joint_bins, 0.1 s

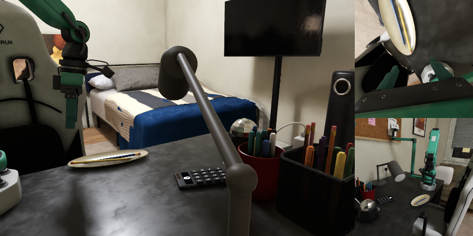R joints -15 -7 139 58 28, 214 59 138, -16 -4 -99, -21 -97 8, 82. Camera 133 -602 300, 50 83 -25, 85 -52 -2

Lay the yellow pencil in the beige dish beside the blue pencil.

128 127 128 129 128 191
